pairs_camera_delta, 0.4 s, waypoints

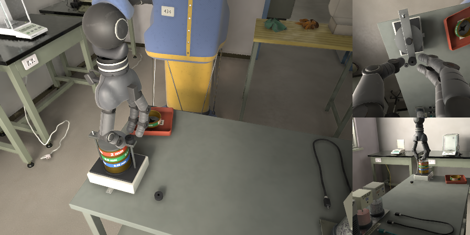R -121 42 590, 2 77 64, 52 -55 65, 31, tips 0 -27 177, 15 26 178, -15 26 178. Base. Camera 580, -1 -77 -63

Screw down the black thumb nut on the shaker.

position x=+3 y=+0 z=-1 rotation rx=-0.8 ry=-36.0 rz=-29.5 grip=+1 thumb thumb_x=+0 thumb_y=+0 thumb_z=-1 index index_x=+0 index_y=+0 index_z=+0 middle middle_x=+0 middle_y=+0 middle_z=+0 | base forward=+0 left=+0 turn_left=+0.0
